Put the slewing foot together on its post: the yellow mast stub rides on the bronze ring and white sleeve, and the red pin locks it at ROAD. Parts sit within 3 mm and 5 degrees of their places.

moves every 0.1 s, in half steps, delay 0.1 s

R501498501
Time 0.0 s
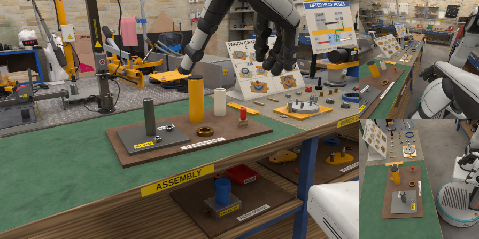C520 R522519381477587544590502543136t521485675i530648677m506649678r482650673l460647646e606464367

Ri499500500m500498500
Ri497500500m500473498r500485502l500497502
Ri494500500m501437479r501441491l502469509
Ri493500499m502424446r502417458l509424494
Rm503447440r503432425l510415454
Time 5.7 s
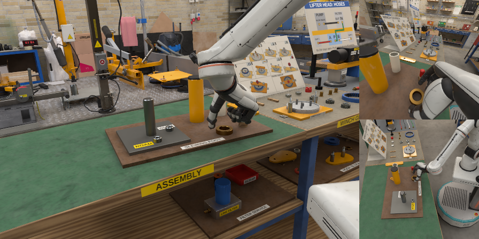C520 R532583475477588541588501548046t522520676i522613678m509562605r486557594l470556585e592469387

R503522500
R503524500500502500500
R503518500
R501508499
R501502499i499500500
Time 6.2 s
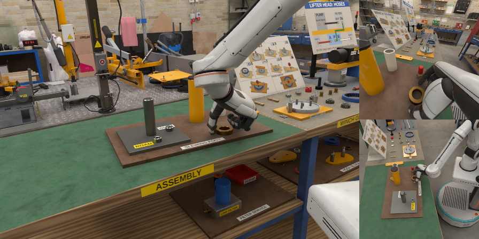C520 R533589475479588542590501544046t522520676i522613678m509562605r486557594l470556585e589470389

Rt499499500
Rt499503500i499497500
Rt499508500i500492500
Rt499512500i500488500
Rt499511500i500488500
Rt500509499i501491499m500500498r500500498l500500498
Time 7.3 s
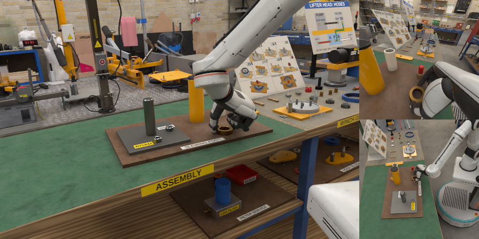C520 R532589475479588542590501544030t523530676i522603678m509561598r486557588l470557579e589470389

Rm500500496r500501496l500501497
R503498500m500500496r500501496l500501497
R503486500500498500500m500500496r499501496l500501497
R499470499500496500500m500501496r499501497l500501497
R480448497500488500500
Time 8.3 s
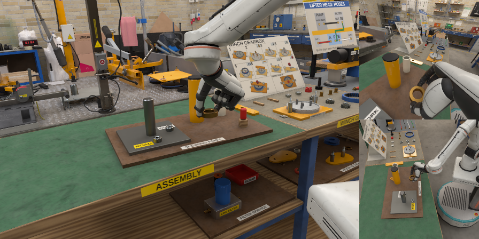C520 R515568473470589536577500563031t521530676i522603678m509564589r486560580l469559572e594468384

R422438497501470501500
R419438497501468501500
R422438497500470503500
R418440498500470503500
R417450500500470503500
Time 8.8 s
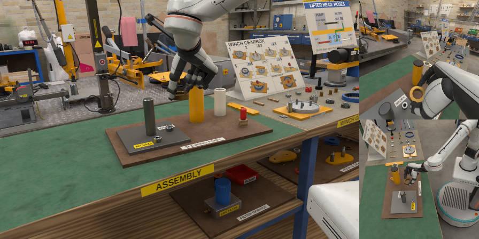C520 R492552471462589526557500582032t521530676i522603678m509564589r485561579l469559572e592468384

R417462500500472503500
R426482498500478503500
R439498497500484503500t504529493
R458506496501490504500
R476506498
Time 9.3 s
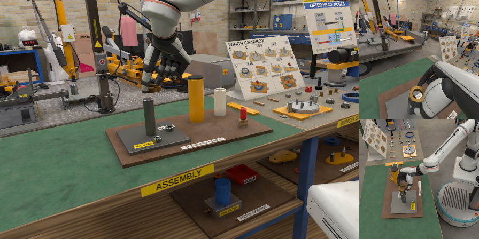C520 R474548471458589519542500591032t522530676i522603678m509564589r485561579l469559572e585472387

R492502497
hold
hold
hold
R503496500
hold
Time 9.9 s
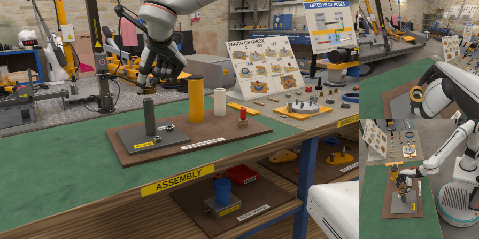C520 R471549471457588519541501591032t522530676i522603678m509564589r485561579l469559572e583472387

hold
R504496499
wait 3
R501506499
R500514497
R501520499
R501518499
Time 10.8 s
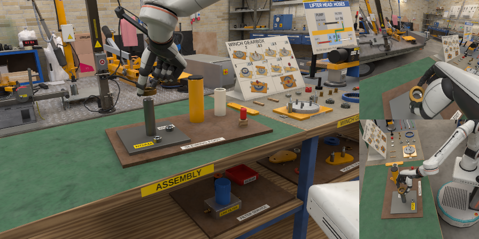C520 R471551470457588519541501591032t522530676i522603678m509564589r485561579l469559572e582473387

R504518499
R504522499
R503534500
R503550500
R503566497
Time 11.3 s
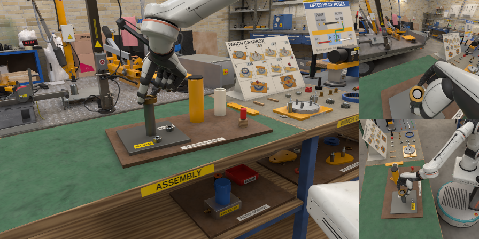C520 R471558470457588519541501591032t522530676i522603678m509564589r485561579l469559572e581474388

R503572497
R503574497
R503570500
R503556500
R504538499
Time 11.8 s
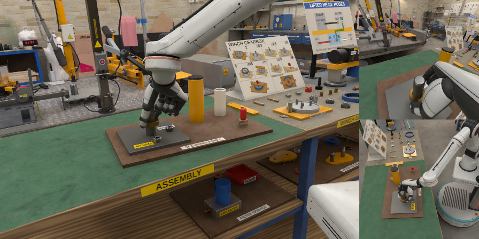C520 R471580471457588519541501591032t522530676i522603678m509564589r485561579l469559572e574478391

R503524497
R503514497
hold
R503500500
hold
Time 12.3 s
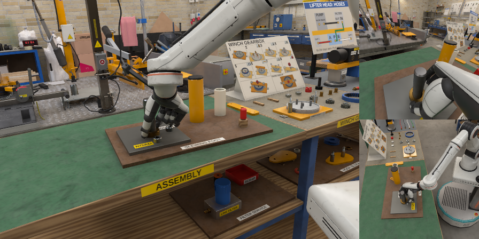C520 R471585470457588519541500591032t523530676i522602678m509564589r485561579l469559572e572479391

hold
R501498499t501515497i501486497
Rt499500500i500499500
Rt500499500i500501500
Rt500499500i500501500
Rt500499500i500502500
Rt500498500i500502500
Rt500493500i500507500m500498506r500498505l501498504
Rt499493500i500507500m500497510l500498505
Rt499496500i500507500m500497511r500498509l501498508
R503496500m500500509r500498507l501499506
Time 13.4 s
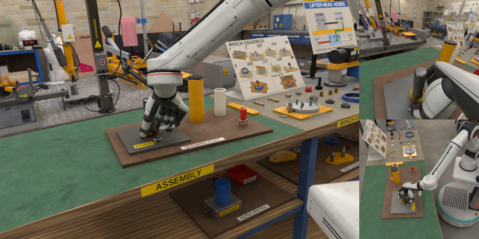C520 R471585470457588519541501591043t522522676i522610678m509562595r486559583l469557576e572480391

R503482500m500501506r500500505l500500504
R504466499t499504500i499498500m500501504r500499505l501499504
R513444496t500504500i500496500
R528434495i500495500
R554438496t500502500i500498500
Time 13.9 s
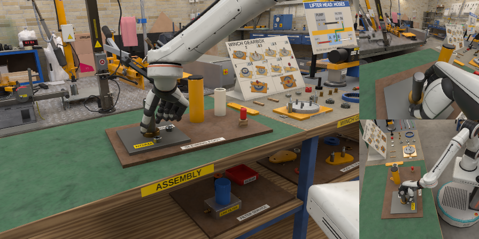C520 R472579470456588519541501591041t521524676i521612678m509562605r486557593l470555584e576477390

R578452497t501510499i501491499m500500498r500501498l500501498
R593464505t500501500i500498500m500500501r500501500l500500501
R603468518501502501500t500498500m500500501r500500501l500500501
R603472529501504501500
R600474538501506501500
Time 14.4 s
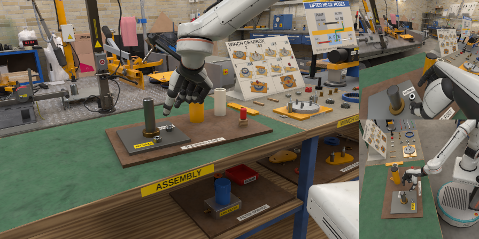C520 R493566471456587520541500591035t522528676i522607678m509562605r486558594l469555585e595467384

R592472550501506501500
R586470558501506501500
R582468568501506501500
R575470572501506501500
R568472579501506501500
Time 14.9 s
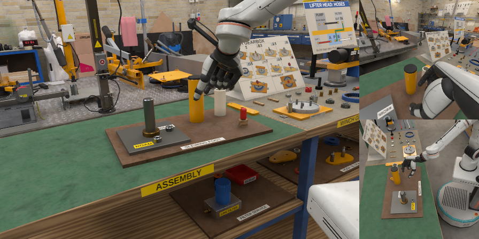C520 R519558488454586523545501589037t522526676i522607678m509562605r486557594l469556585e610464380

R562478588501506501500
R552488592503504500500
R540498591
R529510580503502500500
R520518567
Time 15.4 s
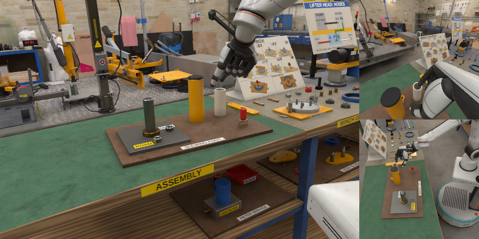C520 R533555512454586524547501588037t522526676i522607678m509562605r486557594l469556585e608465389

R510518545
R505514526
R503506511
hold
R501498499
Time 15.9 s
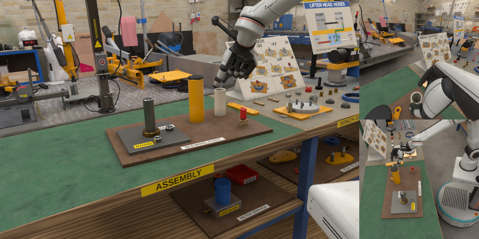C520 R535559522454585525548500588037t522526676i522607678m509562605r486557594l469556585e605467395

hold
hold
hold
hold
R502498496
hold
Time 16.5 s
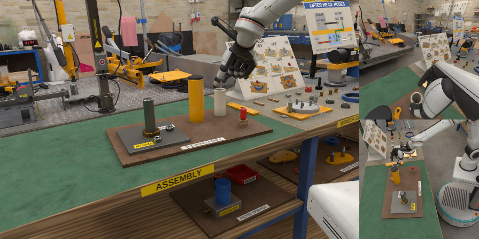C520 R535559522454585525548500588037t522526676i522607678m509562605r486557594l469556585e605467394

hold
R501498499
hold
R501506499
R503518497
R503534497500502500500
R501542499
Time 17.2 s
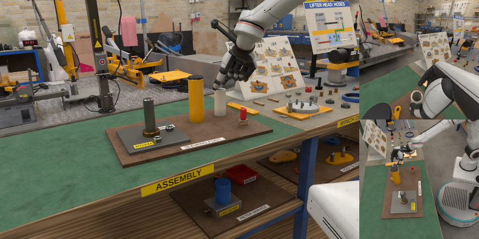C520 R535563521455585525548500588037t522526676i522607678m509562605r486557594l469556585e604468396

R501542499t500506500i500495500
R503530497t500511500i500489500
R504516499t500512500i500489500
Rt500501500i500498500
Rt501509498i501490498m500500497r500500497l501500498
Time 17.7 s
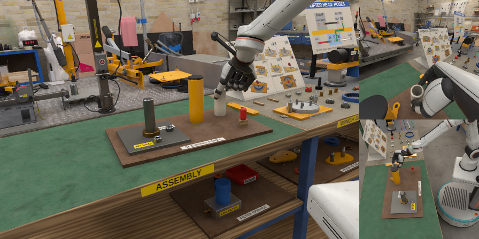C520 R535570521454585525549500587024t522535677i522599678m509562605r486557594l469556585e602469398

Rt501520495i502480495m500499495r500500496l501501496
Rt502527492i503474492r500500496
Rt502526493m500500495r500500496l501501496
Rt503527493i504474492m500500495r500500496l501501497
R501488499m500500496r500501496l501501497
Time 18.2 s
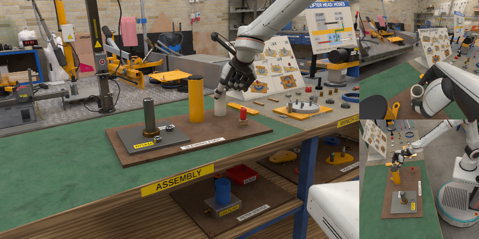C520 R535571521455585526549500587020t521537676i522596677m509561598r486557588l470557579e602469399

R501474499m500500496r500501496l500501497
R503450497501496501500m500500496r500501496l500501497
R504428493500492500500m500500496r500501496l500501497
R505408487500490500500m500501496r500501496l500501497
R505402482500486500500
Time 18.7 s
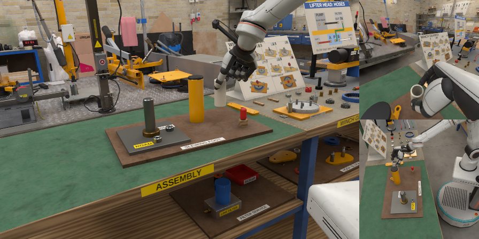C520 R535556520453585524545499589020t522537676i522596678m509562591r486559582l469559574e607466393

R502398473500482500500m500502498r499502498l500501498
R499402465497478500500
R492406455499472501500
R484416446500466500500
R476432440500464500500
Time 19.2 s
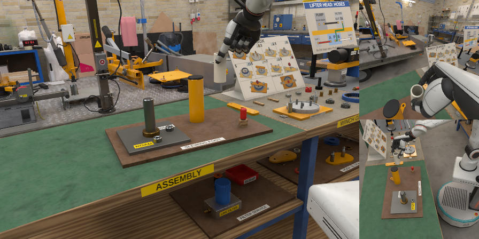C520 R534533511450585515527499596021t522537676i522596678m509564589r486560580l469560572e614464383

R465444440499462501500
R453462440499462501500
R443476441499462501500
R435490441499464501500
R423502443499464501500
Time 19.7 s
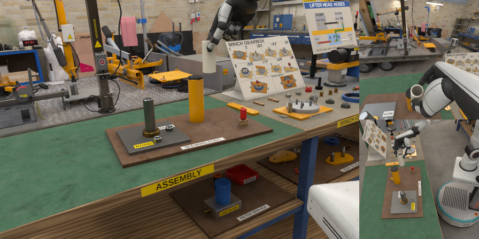C520 R520522492449586496490499599021t522537676i522596678m509564589r486560580l469560572e617463376

R415510446499466501500
R412516451497470503500
R410522456497472503500
R409524460499474501500
R409524466499476501500
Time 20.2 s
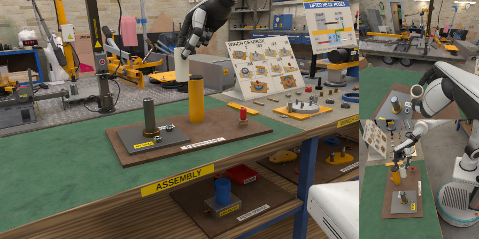C520 R495527479453586481462500593021t522537676i522596678m509564589r486560580l469560572e609464384

R410526467500480503500
R417524471498484504500
R430520476498488504500
R449514485500492503500
R466508488
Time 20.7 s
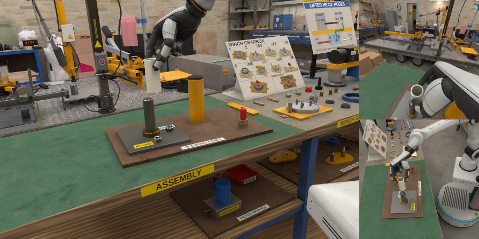C520 R475532472456586474449500586021t522537676i522596678m509564589r486560580l469560572e598468392

R482504493
R494502494499500501500
hold
hold
R503498500501500501500
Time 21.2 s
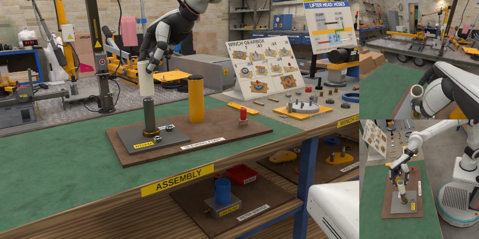C520 R472533471456586473449500586021t522537676i522596678m509564589r486560580l469560572e597468393

hold
hold
R501506499501500499500
R501514499
R501518499
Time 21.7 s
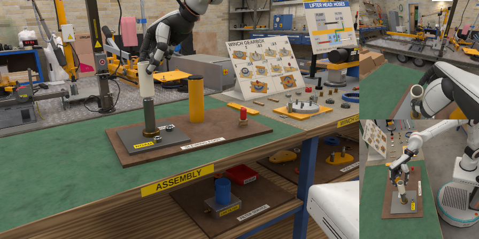C520 R472535471456586474449499586021t522537676i522596678m509564589r486560580l469560572e597469393

R501520499
R503526500
R503536497t504527492r500501499
R504552499
R501566499
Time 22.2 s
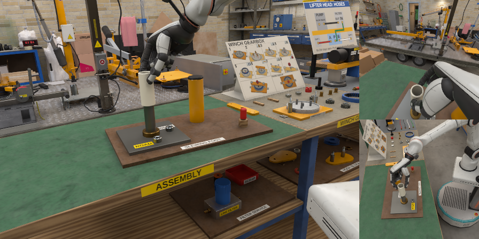C520 R472544471456586474449499586021t522537676i522596678m509564589r486561579l469560572e595469394

R501572499
R503566497
R504554499
R501540499
R503526497
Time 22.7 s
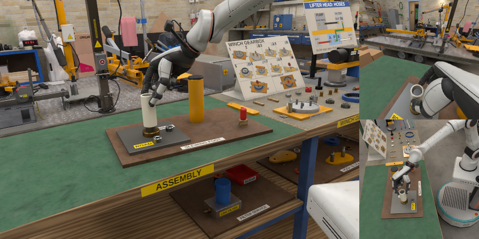C520 R472560472456586474448499586021t522537676i522596678m509564589r486561579l469560572e593471397

R503516497
R501506499
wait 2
R503498497t501514497i501487497
Rt499500500i500499500
R501498499t500499500i500501500
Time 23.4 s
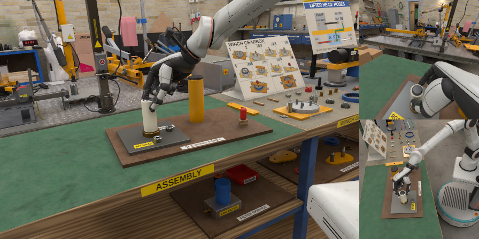C520 R472564471456586474449499586023t522536676i522598678m509564589r486561579l469560572e592472397

Rt500498500i500501500
Rt500498500i500501500
Rt500498500i500502500
Rt500493500i500508500m500499506r500498505l501498504
Rm500498510l500498504
Ri499504500m500498511r500496506l501497508
Rm500500508r500498507l500499505
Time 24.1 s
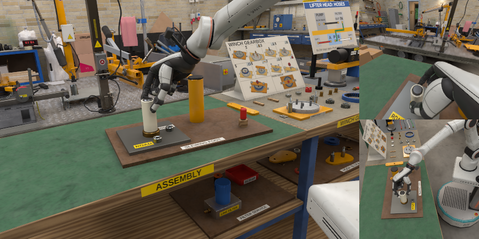C520 R472564471456586474449499586033t522529676i522605678m509562595r486559583l469558575e591472398

Rt499499500m500500506r500499506l500501504
Rr500501505l500500502
Rr500500503l501500502
Rr500500503
R503496497l501499502
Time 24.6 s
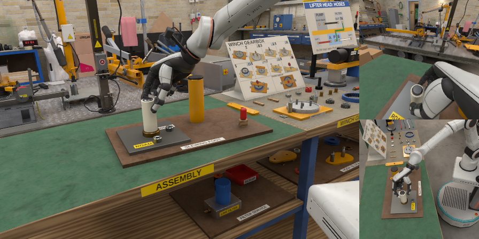C520 R472564471456586474449499586035t521527676i521606678m509561605r486557593l469557582e591472398

R503488497e500492500
R501474499e499478501
R501460499l500499501e499464501
R503450500e500458500
R503446500e501458499
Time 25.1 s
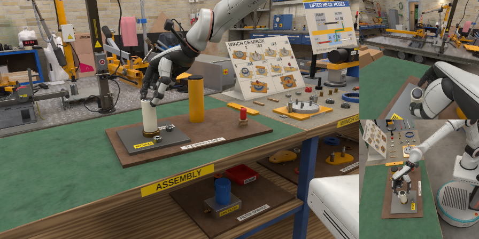C520 R472556471456586474449499586035t521527676i521606678m509561605r486557594l469555584e592465397

R501452499e500460500
R503458497e499460501
R503458497e499458501
R501456499e499458501
R501456499e499458501
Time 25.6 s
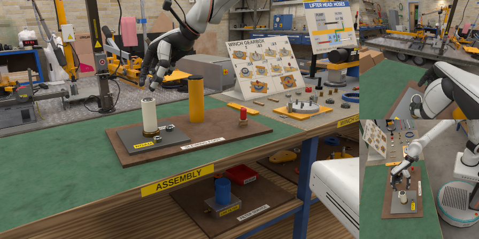C520 R472545471456586474449499586035t521527676i521606678m509561605r486557594l469555584e592456397

R503464497e497460503
R504476499e496466504
hold
hold
hold
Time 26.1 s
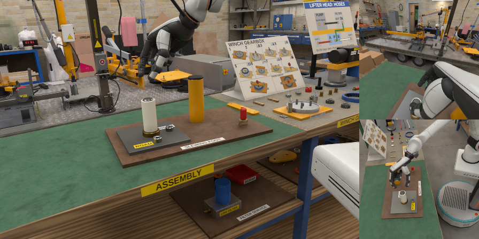C520 R472539471456586474449500586035t521527676i521606678m509561605r486557594l469555584e591447398

R501494499500500500500
hold
R503496500500498500500
R504496507500494500500
R509494521500488500500
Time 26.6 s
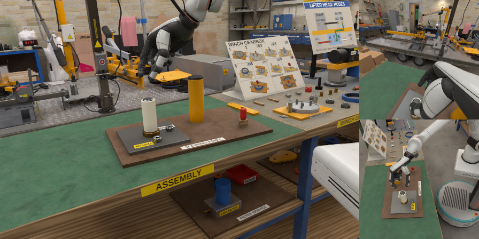C520 R472539472457586473447500585035t521527676i521606678m509561605r486557594l469555584e591447398

R520492547500476500500
R532490569499468501500
R542488582499464501500
R551490582500462503500
R558492578500462503500
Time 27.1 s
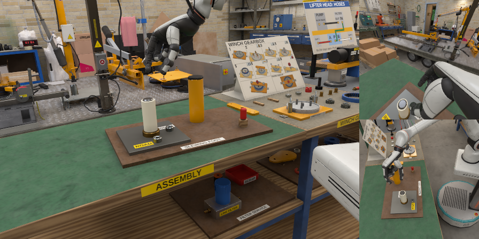C520 R481537489467587463425500566035t521527676i521606678m509561605r486557594l469555584e589455414

R561496569499462501500
R565500559499462501500
R570504552497462503500
R571508543497464503500
R570512533497466500500
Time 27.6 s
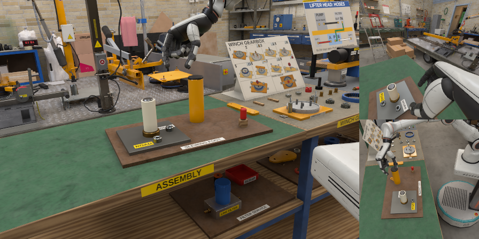C520 R499538505481586453407499536035t521527676i521606678m509561605r486557594l469555584e589473435

R562512521497470500500
R549512511497476500500
R535510505499482499500
R520508500499488499500
hold
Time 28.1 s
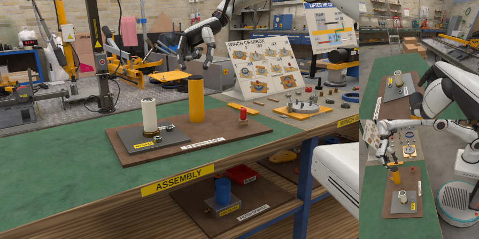C520 R511541509491586450401499516035t521527676i521606678m509561605r486557594l469555584e590485444

hold
hold
hold
Ri500501501
Rt500493502i501508502m499500510
Rt500479503i502522502m498509536
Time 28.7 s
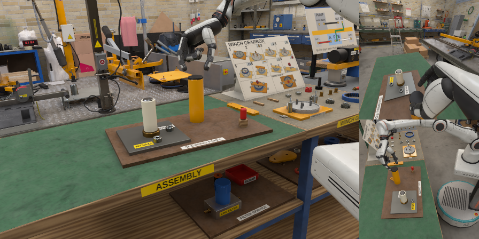C520 R511541508491586450401499516038t521525677i521609679m509561608r486557594l469555584e590486444

Rt501472501i506532500m497544563
Rt501471498i509530497m499576557
Rt500477496i509515498m500568531
Ri506509498m503541508
Rm502518500
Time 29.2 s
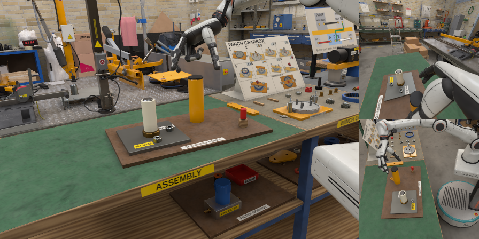C520 R511541508491586450401499516136t521486676i533646678m507640678r486557594l469555584e590486444

hold
hold
hold
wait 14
R503510497t500508502i500498501m500496501
R503524497t500514502i500492501m500491500
